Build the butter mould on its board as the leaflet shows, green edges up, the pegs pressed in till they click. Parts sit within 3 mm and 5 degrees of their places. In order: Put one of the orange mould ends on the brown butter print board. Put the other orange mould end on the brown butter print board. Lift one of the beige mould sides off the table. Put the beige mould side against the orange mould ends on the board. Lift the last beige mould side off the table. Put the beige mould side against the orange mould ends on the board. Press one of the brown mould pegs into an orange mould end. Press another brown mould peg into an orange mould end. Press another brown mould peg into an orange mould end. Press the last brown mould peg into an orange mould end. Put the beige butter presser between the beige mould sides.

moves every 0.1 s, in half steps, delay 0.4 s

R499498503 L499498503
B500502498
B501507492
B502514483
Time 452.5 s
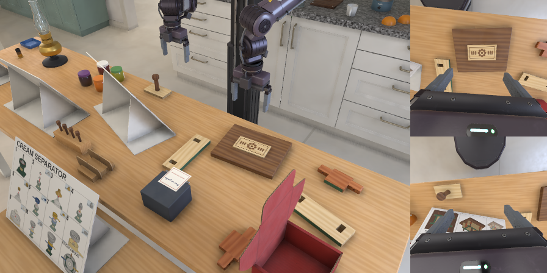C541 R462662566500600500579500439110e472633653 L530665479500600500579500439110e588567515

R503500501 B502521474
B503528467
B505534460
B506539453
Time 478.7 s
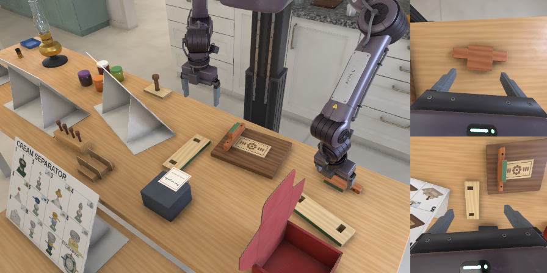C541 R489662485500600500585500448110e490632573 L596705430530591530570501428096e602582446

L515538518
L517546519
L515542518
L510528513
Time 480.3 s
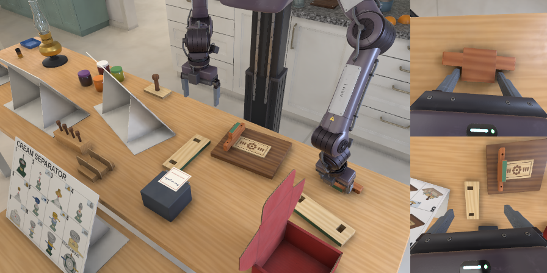C541 R489662485500600500585500448110e490632573 L600717434530591529570500428075e599591449

L500498504500500500490
hold
hold
hold
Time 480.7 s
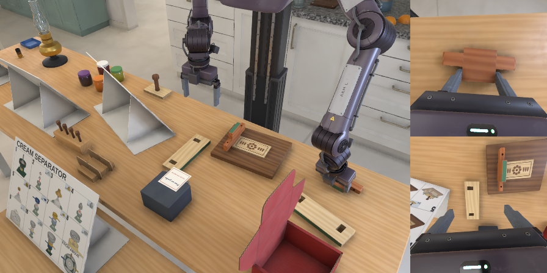C541 R489662485500600500585500448110e490632573 L600717434530591529570500428069e599591449

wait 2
L499480503
L497462503
L490442507499504507500e540446486
L480428514498512519500
L465420525496522535500
L448422535496530548500
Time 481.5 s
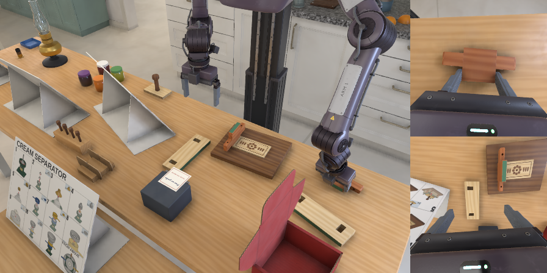C541 R489662485500600500585500448110e490632573 L600716434530591529570500428069e601590449

L436432542495534557500
L430446545494538560500
L429458546493538562500
L429466546493538562500
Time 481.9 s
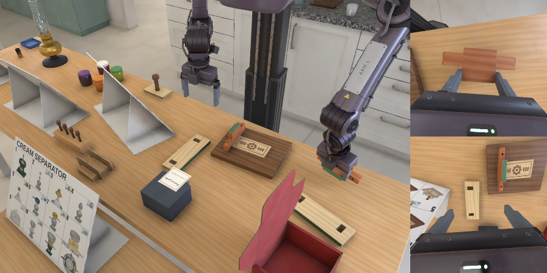C541 R488662485500600500585500448110e490633573 L594700437515596524559510420069e622572451

L430474549493538562500
L431480551493540562500
L434488552494540564500
L435494551494538564500
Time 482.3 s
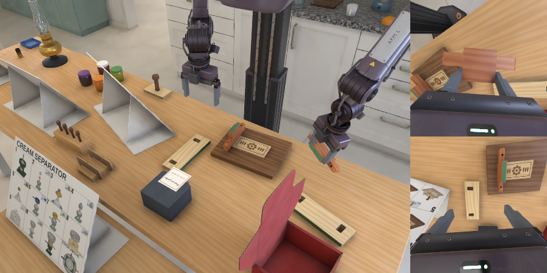C541 R489662486500600500585500448110e490633573 L580689447477595520526526407069e638566462

L437506551493538562500
L440520552494538560500
L449530547495532551500
L460536538495526542500
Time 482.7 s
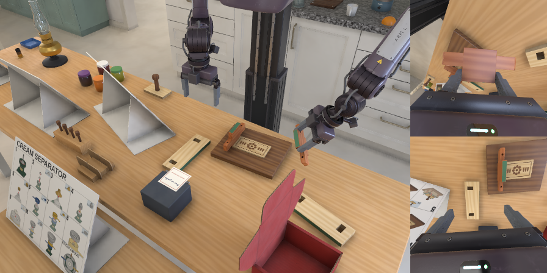C541 R489662486500600500585500448110e490633573 L566685456446580526490525404069e640567464

L473528528495516528500
L485518520499510516500
L494508511
hold
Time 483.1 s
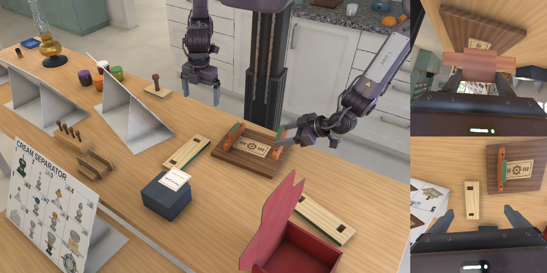C541 R489662485500600500585500448110e490633573 L554689465426552541456508411069e631578458

hold
hold
L499510503498500501500
L499520503499500503500
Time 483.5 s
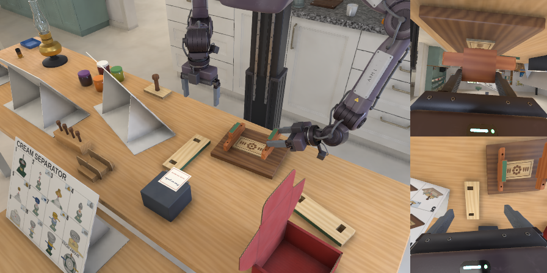C541 R489662485500600500585500448110e490633573 L550693469423542548447500415069e625587458

L499524503
L499524503
L495516504
L495508504
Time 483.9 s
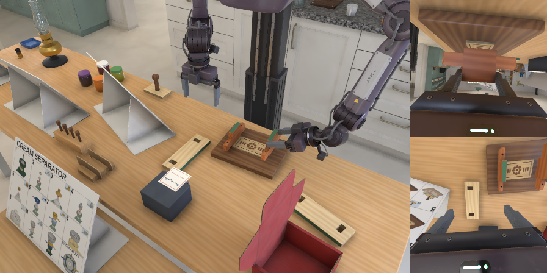C541 R489662485500600500585500448110e490633573 L550695469423542547447499415069e624588458

L497506503
hold
L500502504
hold
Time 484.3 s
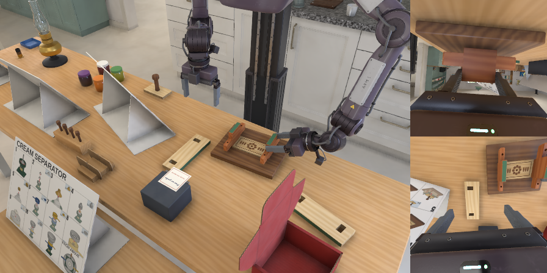C541 R489662485500600500585500448110e490633573 L549700470422541547448499415069e622593459

hold
R499498503 L499498503
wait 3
L499498503500500500518
hold
hold
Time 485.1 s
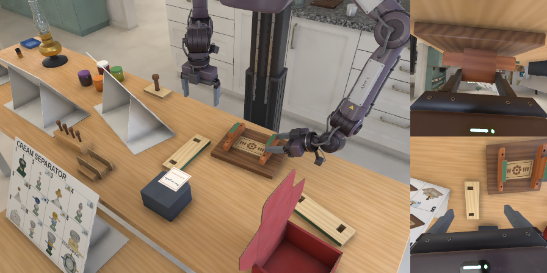C541 R489662485500600500585500448110e490633573 L549700469422541547448499415069e621594459

hold
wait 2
L503494501
L510486498
L520472491
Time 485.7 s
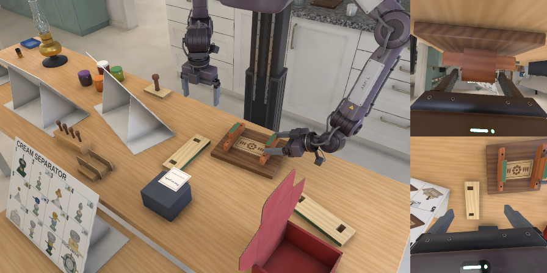C541 R489662485500600500585500448110e490633573 L549700469422541548448499415087e621594459

L530454480497500497500
L531454466489502490510
L521482451477506473500
L515510441465510457500e500448480
L511522433457512449500e495464485
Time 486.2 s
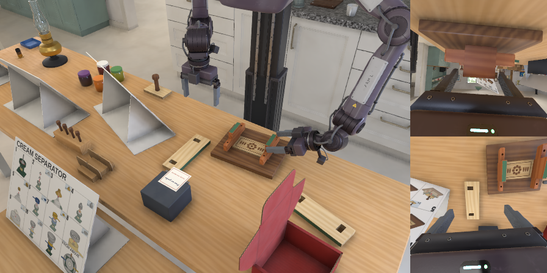C541 R489662485500600500585500448110e490633573 L551697468422541548448499415087e623591458

L512526429454512446500e485476482
L513526428454512446500
L514522425454512446500
L516520425453510445500
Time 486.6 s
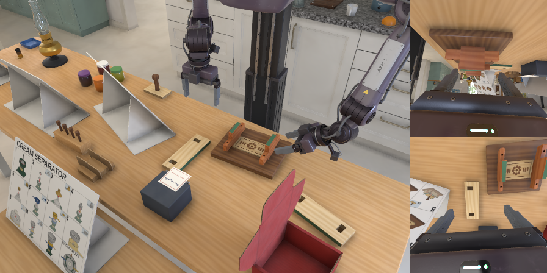C541 R489662485500600500585500448110e490633573 L557693458434563541444495417087e627578455

L514520424453510445500
L513518422454510446500e417524472
L511514427454510448500
L509510439461508454500
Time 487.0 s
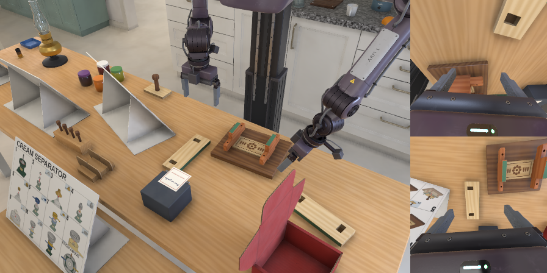C541 R489662485500600500585500448110e490633573 L560699441469593518434492425097e622574451

L507506453469506466500
L505504472478504477500
L502502486487504486500
hold
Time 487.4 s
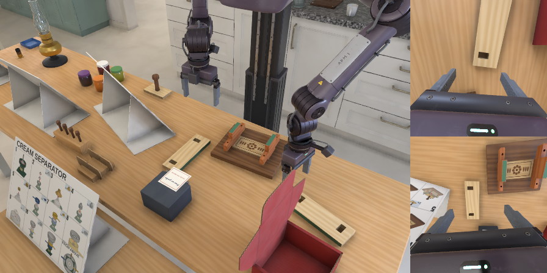C541 R488662485500600500585500448110e490633573 L563703424509598485426496433097e605577445

hold
L499500503
hold
hold
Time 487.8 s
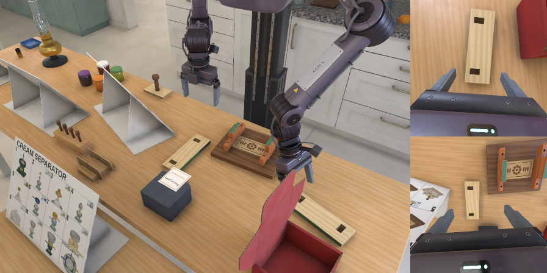C541 R488662485500600500585500448110e489633573 L564704416526591468423500437097e594581444

hold
hold
hold
L500496504
